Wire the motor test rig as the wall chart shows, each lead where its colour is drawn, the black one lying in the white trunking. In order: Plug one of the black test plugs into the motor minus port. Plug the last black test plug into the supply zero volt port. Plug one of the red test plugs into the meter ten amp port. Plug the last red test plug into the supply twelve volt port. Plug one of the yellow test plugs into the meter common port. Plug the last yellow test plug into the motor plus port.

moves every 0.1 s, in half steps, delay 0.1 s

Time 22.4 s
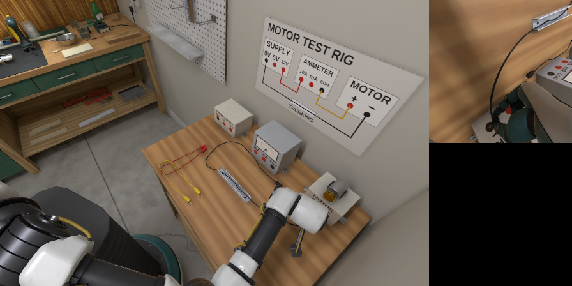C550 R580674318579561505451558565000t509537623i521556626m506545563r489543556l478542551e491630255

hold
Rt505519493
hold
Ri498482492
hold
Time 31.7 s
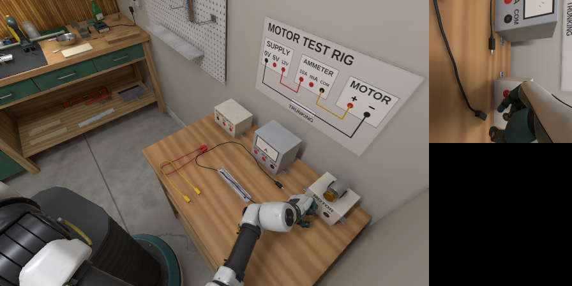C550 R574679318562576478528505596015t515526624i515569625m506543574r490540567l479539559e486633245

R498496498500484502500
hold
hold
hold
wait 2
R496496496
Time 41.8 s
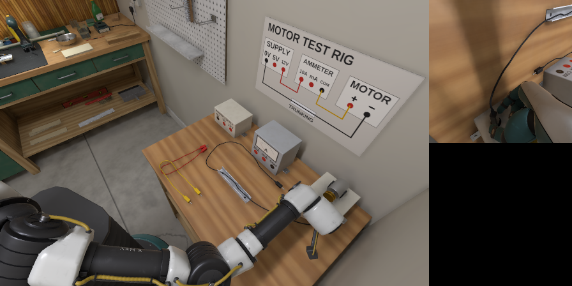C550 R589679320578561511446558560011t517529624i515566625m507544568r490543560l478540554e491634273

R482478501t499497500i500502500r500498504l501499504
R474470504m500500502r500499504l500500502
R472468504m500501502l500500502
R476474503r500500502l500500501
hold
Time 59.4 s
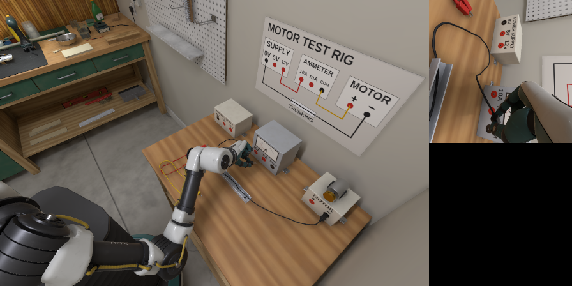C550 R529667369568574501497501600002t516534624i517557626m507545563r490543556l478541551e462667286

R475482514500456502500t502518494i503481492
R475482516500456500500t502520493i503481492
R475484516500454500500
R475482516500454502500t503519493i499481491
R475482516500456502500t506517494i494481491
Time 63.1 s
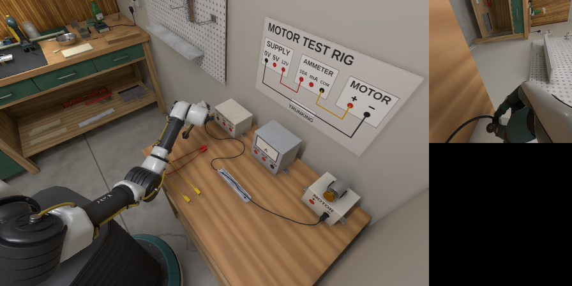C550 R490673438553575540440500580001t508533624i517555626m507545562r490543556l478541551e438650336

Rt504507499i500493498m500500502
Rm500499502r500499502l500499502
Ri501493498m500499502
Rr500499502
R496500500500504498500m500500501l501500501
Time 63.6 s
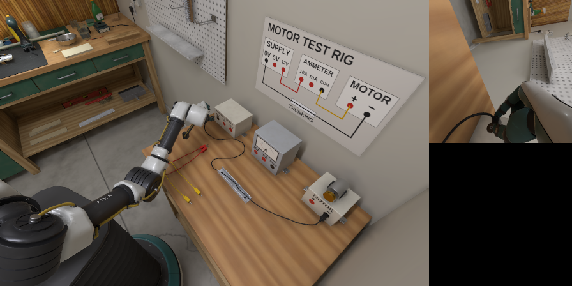C550 R490674438553575540440500580002t510533625i516555626m507544565r490542558l478541553e438650336

R496510502500510498500t503507498i501494498m500500501
R494518504500514498500
R496520504500516500500m500500501
R496518506500516500500
R498516504500514498500
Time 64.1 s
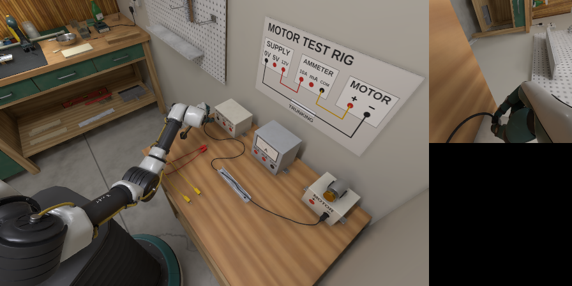C550 R490677439557574536446500584002t510533624i517555626m507544567r490541560l479541554e436651336

R500510506500510498500
R502504506
R506498508
R510498507
R510496507
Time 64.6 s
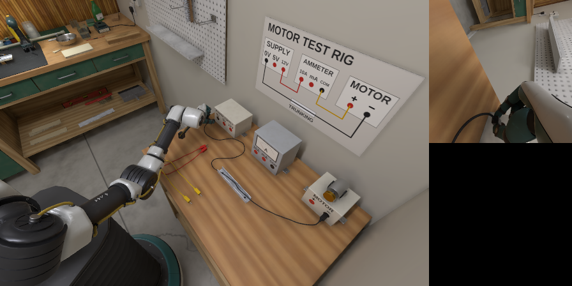C550 R491680440559574531453501588002t510533624i517555626m507544567r490541560l479541554e435650338

R510496507
R506496506
hold
hold
Rt502509498i501492497
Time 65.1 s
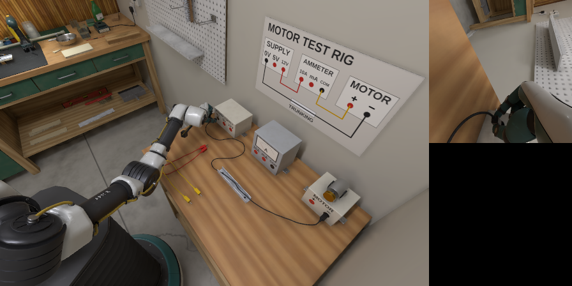C550 R493680442559574531453501588002t511532624i517555626m507544567r490541560l479541554e437647339

Ri501491497m500500499r500500499
R502496500t500513496i501487495r500501499l500500499
R506496502502498498500t498522492i503479490
R512494505502496498500t501533486i506469483m500500499r500501499
R516494507502494496500t502534485i506469482m500501498r500501498l500501499
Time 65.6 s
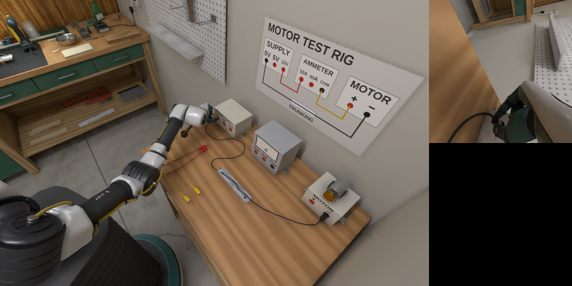C550 R493680442559574532452501588001t509533624i516554625m507544566r490542559l479541553e437647339

R519494511502494496500l500501498
R523492513504492494500t510531487i505473484m500501498
R527490512m500500498r499500499
R527488508502494496500t518531488i504476486
R525488509
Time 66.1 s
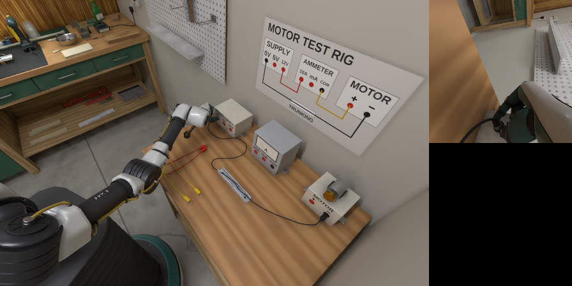C550 R495680443559573535448501586000t499535622i518548623m507545564r490543557l478542551e440644340

R516490503
R508490498t513524492i503481490
R508492498t504508499i501493497
R508490498t499498500i500500499
Rt500496500i500502500
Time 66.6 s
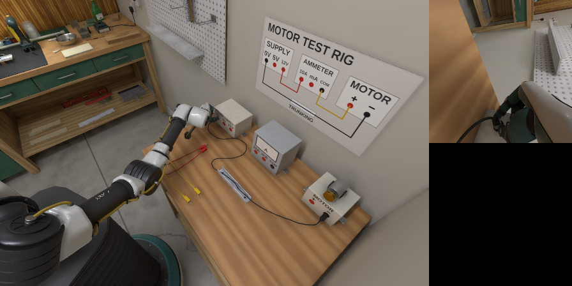C550 R495680443559572536447501585000t501535622i518550624m507545563r489543557l478542551e439646339

Rt499495500i499503500
Rt507492501i498511500m500499505r500500502l501498502
Rt511494502i498513500m500498507r500498506l501498505
Rt513496502i497513500m500499508l500499504
Rt508500501i498506500r500499502l500499503
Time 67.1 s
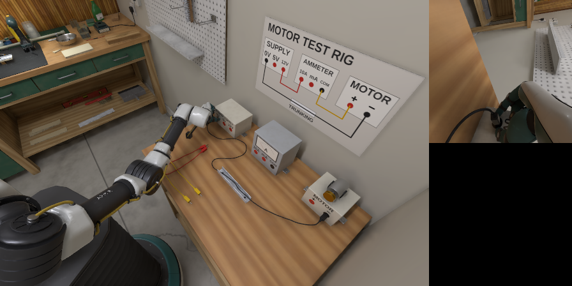C550 R496680443559572536447501585008t504529623i517559625m507544565r490542558l478540552e440645339

Ri499500500m499501503r500500502l500500502
Rt501499500i500500501m499500502
R492484495m500500502l501500502
R487470491m500500502r500500502
R483460489l500500502
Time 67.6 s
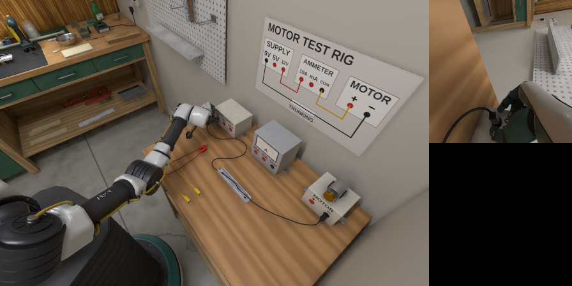C550 R496679443559572536447501585014t514526624i515569626m506543573r490541563l478539557e440646339

R485464491i500499499r500500502l500500502
R490478495
R494488496r500499501
hold
hold
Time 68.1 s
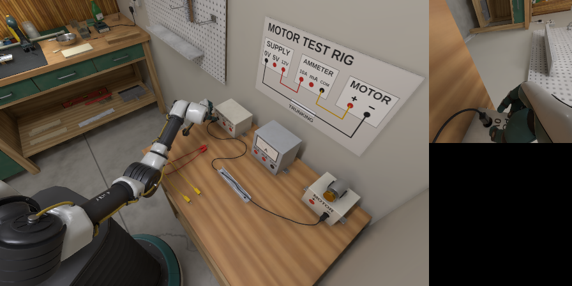C550 R494673441559572536447501585015t514526624i515568625m506543574r490541566l478539560e438647338

hold
R498496500
R498498500
R502506500500494502500
R504514500498488504500
R506520500498486504500
R504522500498490504500
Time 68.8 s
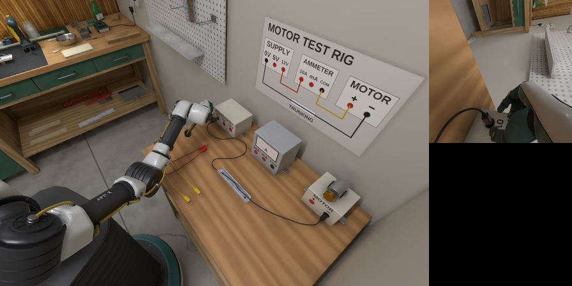C550 R494675441556573538443501582015t514526624i515568625m506543574r490540566l478539560e440647338

R500522500
R498518500
R496510498500498500500
hold
hold
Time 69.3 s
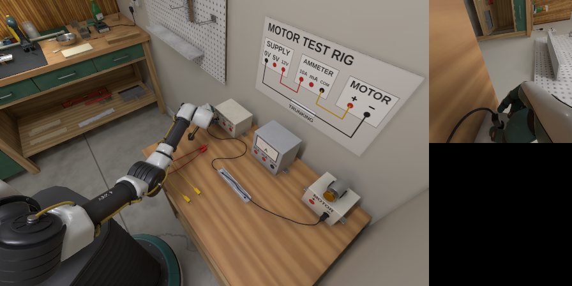C550 R495680442554574540440500580015t514526624i515568625m506543574r490540566l478539560e442646338

hold
Rt501505500i500496500
hold
hold
Rt500504500i500496500
Rt500503500i500496500
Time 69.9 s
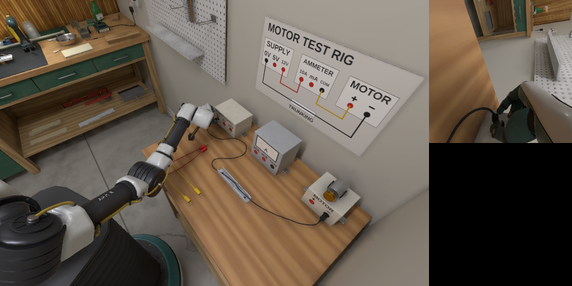C550 R495680441554574540440500580008t515531624i515564625m506543574r490540566l478539560e442646338

Rt500504500i500496500
Rt500504500i500496500
Rt500502500i501496500
Rt500504499i501495499
Rt501513495i502488495m500500497r500501498l501500498
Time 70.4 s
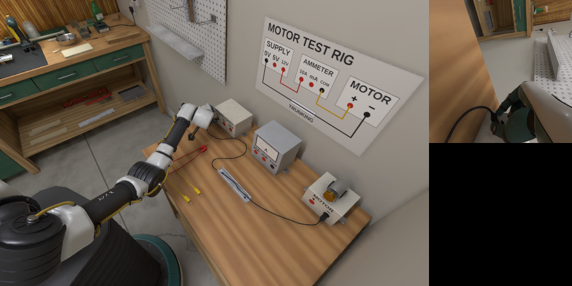C550 R495680441554574540440500580003t515534625i516561626m506543574r490540566l478539560e442646338

Rt502521492i503481492r500500497
Rt502522491i503480491m500500497l501500497
Rm500500497r500500497
Rm500500497r500500497l501500497
Rm500500497
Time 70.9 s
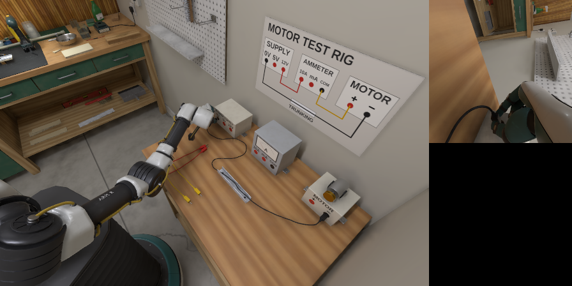C550 R495680442554574540440500580000t515536624i516558625m506544571r490540563l479539557e442646338

Rm500500497r500500497l500500498
Rm500500497l500500498
hold
Ri504480492m500500497r500501498l500501498
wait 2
Rm500501498r500501498l500501499
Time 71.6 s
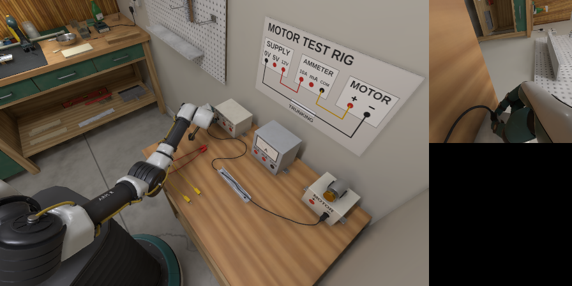C550 R495680442554574540440500580000t516536624i519558625m506544564r490541558l478540552e442646338

R496496500t503524490i501476489
R500496502500496500500t503528487i501472485r500501499l500501499
R506494506502494498500r500502499
R514494505502492496500t504530486i506471486
R518494507502492496500i505472486
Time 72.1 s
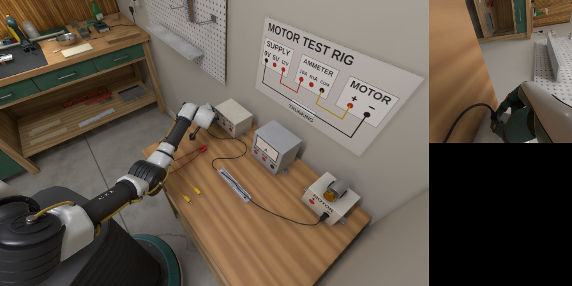C550 R495680442553574542438500578000t517536624i517558625m506545562r490543556l478541551e443645338

R521494509502492496500
R525494509504492496500
R522496507t498529486
R518496505
R510496499
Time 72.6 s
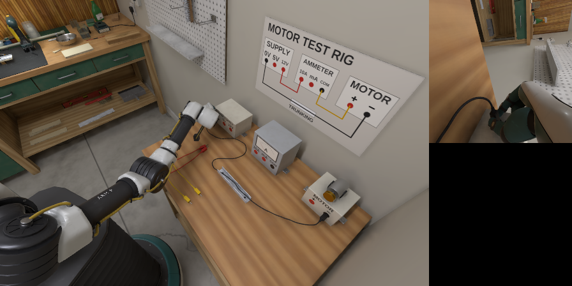C550 R497680443551573546433500574000t523537623i516558624m506545562r490543556l478541551e446641340

R502496496t497522491i504478490
R502496496t499507498i501492498
R502496496t501499500i500501500
R502496496500500498500t501497500i499503500
Rt500496500i499504500
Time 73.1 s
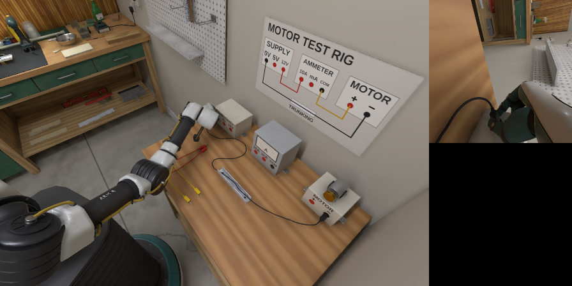C550 R497679443552572546433500574001t523536624i516560625m506545562r490543556l478541551e445644338

R500496498500500498500
hold
Rt498497500m500500502r500499502l500499501
R496494498t495494501i500504500m500497504r500496503l501497503
R492482495t494494501m500500506r500499505l501498505
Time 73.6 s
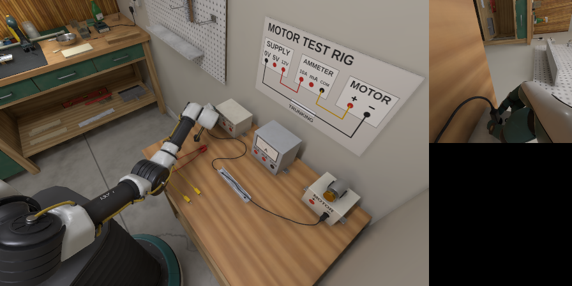C550 R497680442552572546433501574007t523532624i515563625m506545563r490543556l478541551e445644338

R487470491t495495501i500504500m500500504r500499504
R485462489t497497500m500501507r500501505
R485466491r500499505l500500502
R490476495t499499500m500500505
Rr500500502l500500502
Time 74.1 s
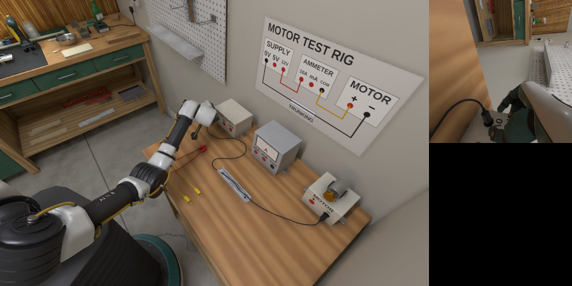C550 R495674441552572546433501574016t516525624i515569625m507544572r490540564l478539557e444646337

Rt499500500r500500501
Rl501500502
hold
hold
hold
R496494498
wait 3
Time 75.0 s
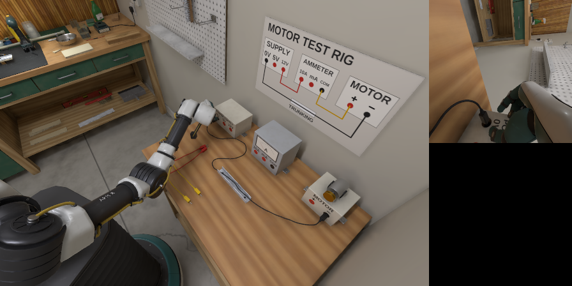C550 R495673441552572546433501574016t515525624i515569625m507544574r490540566l479539559e444646337

R498506502498506502500
R498514506498512504500
R496520506496514504500
R496520504498512504500
R498520500
R498520498
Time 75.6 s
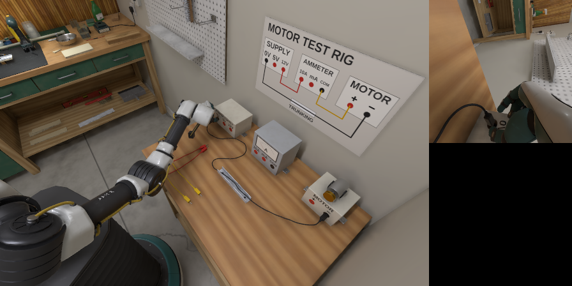C550 R495676442553574541438501579016t515525624i515569625m507544574r490540566l479539559e442645338

R498512498
hold
hold
hold
Rt500505500i500495500
hold
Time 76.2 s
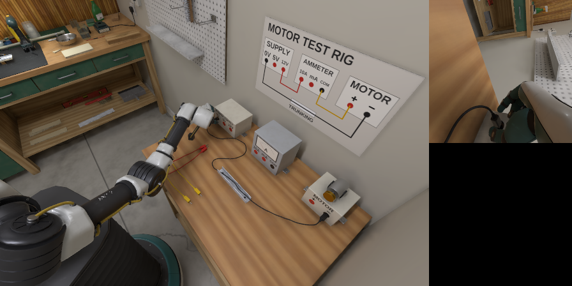C550 R495680442553574540440500580016t515525624i515568625m507544574r490540566l479539559e442646338

Rt500505500
Rt500504500i500495500
Rt500504500i500495500
Rt500504500i501495500
Rt500505500i501495500
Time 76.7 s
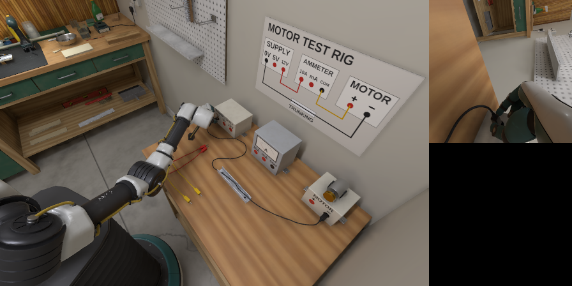C550 R495680442553574540440500580005t515532625i515560626m507544574r490540566l479539559e442646338

Rt499500500i501495500
Rt500505498i500495498
Rt501513495i502487495m500500498r500500498l500500498
Rt502523491i503481491m500500497r500500497
Rt503523491i504480491l501500497
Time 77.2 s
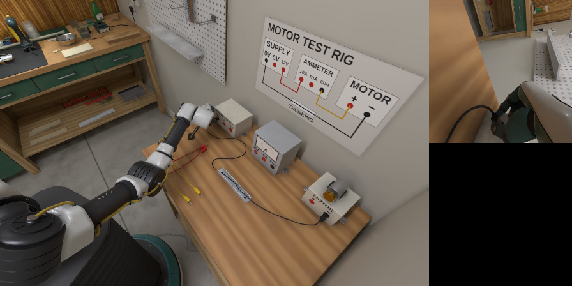C550 R495680442553574540440500580002t515534624i516558625m507544574r490540566l479539559e442646338

Ri504479491m500500497r500500497
Rm500500497r500500497l501501497
Rt503521492m500500497
Rm500500497r500500497l500500498
Rm500500497l500500498
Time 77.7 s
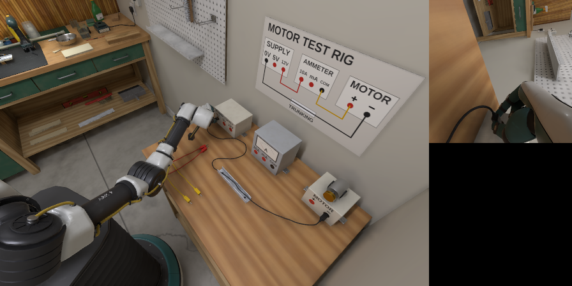C550 R495680442553574540440500580000t514536624i516557625m507544568r491540561l480540554e442646338

Rm500500497r499500497l500500498
hold
R500496500t504525490i504475488m500500497r499501498l500501499
R504496502500498498500t505529487i506472485m500501498l500501499
R508496503502494498500t505530487i505471485m500501498
R514494505502492496500i505470484r500502499l500501499
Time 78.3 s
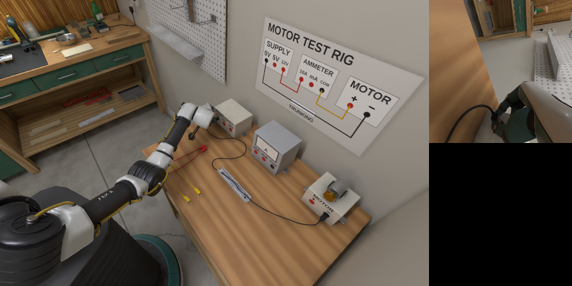C550 R495680442553574540439500579000t516536624i517557625m507545563r490541557l479541552e442645338

R519494509504490496500i506471485
R523494511504492494500
R525494510504492494500
R523494509
R518496507
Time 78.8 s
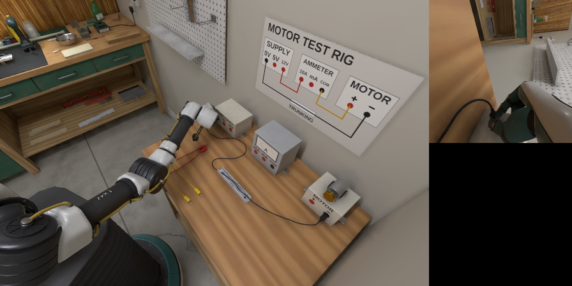C550 R496679443552573545433501575000t523536624i516557625m507545563r490542556l478542551e445642339

R510498501
R502498496t497522491i504478490
R498498494t499508497i502492497
R498498494t501499500i500501500
R498496496500500500500t501497500i499502500
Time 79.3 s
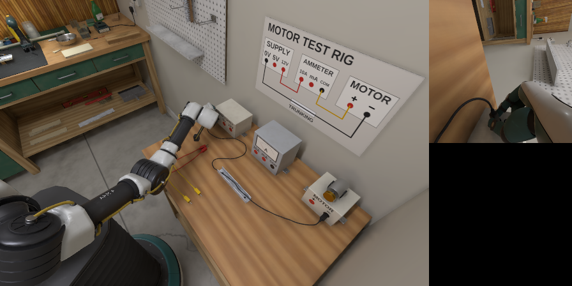C550 R497679443552572546433501575001t523536624i517559625m507545563r490542556l478542551e445643339

R498498496t501495500i499503499
Rt496493500i499505499m500498503r500499502l500498504
Rt494494501i499506500m500499504r500498506l500499503
Rt493497500m500499508r500500505l501498506
R496492498t496496500i500504500m500500505r500499503l501499504
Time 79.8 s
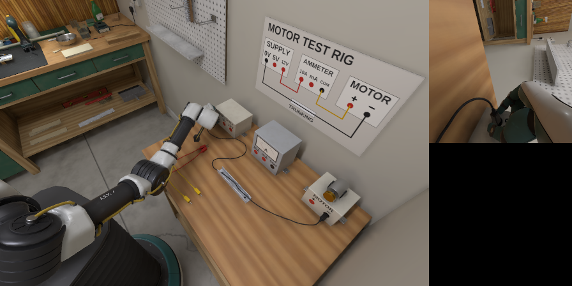C550 R497680442552572546433501574010t520529624i515565625m507544565r490541559l478540554e445644338

R492480495t497497500i500502500r500500502l500500503
R487468491m499500502r500500502l500500502
R485464489m499500502r500500502
R485466491r500500502
R490478495m500500502r500500502l501500501
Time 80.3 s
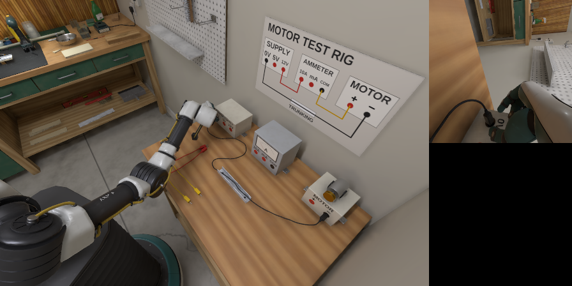C550 R496675441552572546433501574015t515525624i515569625m506543571r490541564l478539558e444646337

Rm500500502r500500502
R496496498m500500502
hold
hold
R492506497498506502500t500503500i500498500
R486514497496512504500t501509498i501493498m500501499r500500499l500500499
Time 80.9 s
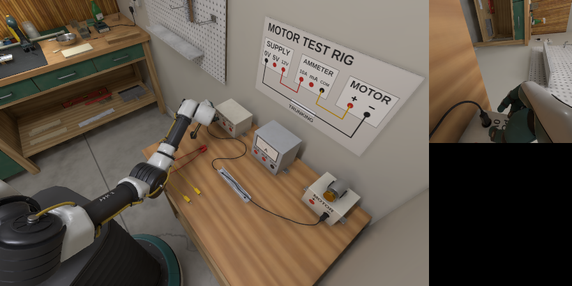C550 R495673441552572546433501575016t515525624i515569625m506543574r490541566l479539559e443646337

R482522495496514504500t500504499i500497499m500501501r500499500l500499500
R486520497498512502500t500509498i501492498m500500499r500500498l500500499
R492522497t499500500i500501501m500500501r500500501l500500501
R496518498t500505499i500495499m500500498r500500499l500501499
R498512498500500500500t500493502i499504502m500500501r500500501l500500501
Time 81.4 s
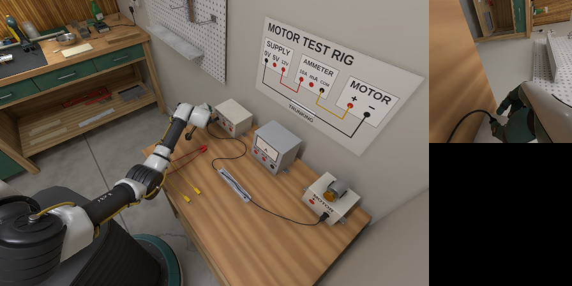C550 R492678440554574540440501580005t515533623i516563624m506543573r490540565l479539559e440649337

hold
hold
hold
Rt500507500i501494500
hold
Ri501493500
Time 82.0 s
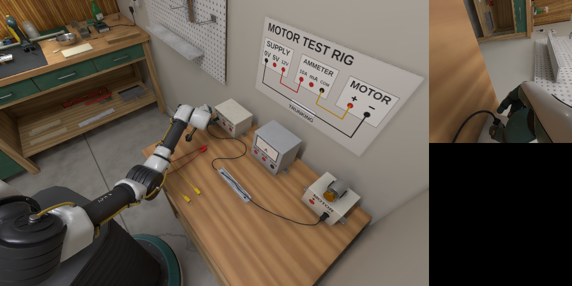C550 R492680440554574540440500580011t515528625i515565626m506543574r490540566l479539560e440649337

Rt500506500i500494500
Rt500505500i500494500
Rt499505500i500493500
Rt500503499i501494499
Rt500508497i501492497m500500499r500500499l500500499
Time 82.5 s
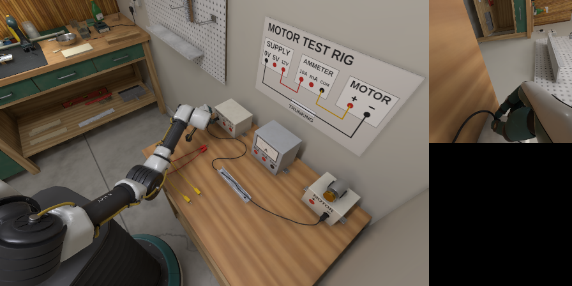C550 R492680440554574540440500580000t515537625i516556626m506543574r490540566l479539560e440649337

Rt501517494i503483494m500500497r500500497l501500497
Rt502522492i504479491
Rm500500497r500500497l501501497
Rt502516495i503484494m500500497r500500497l501500497
R500498500t501510497i502490497m500500497
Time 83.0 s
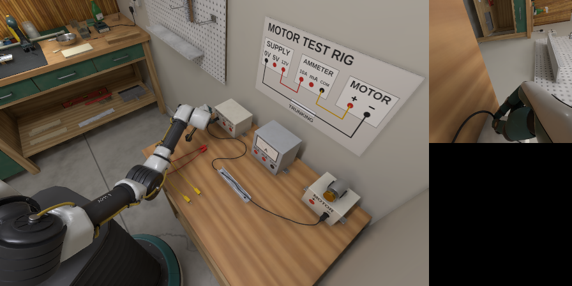C550 R492680440554574540440500580000t515539624i516553626m506543571r490540563l479539557e440649337

R504496502t501509497i502491497m500500497r500500497l500500498
R508496503m500500497r500501498
R510496505l500501499
R514496507m500501499r499502499
R517494509r499501500l500501500
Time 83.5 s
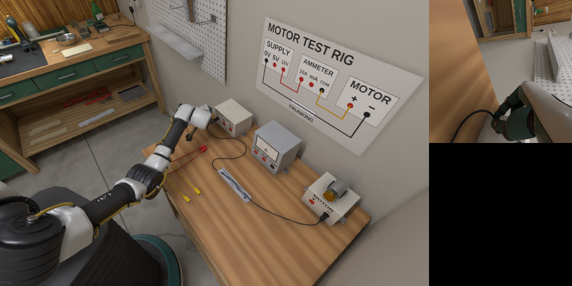C550 R493680440553575540440501580000t517539625i517554626m506544566r490541559l479540554e441648337

R517494509m500500501r500500501l500500501
Rm500500502
Rr500500502
Ri500490497m500500502l500500501
hold
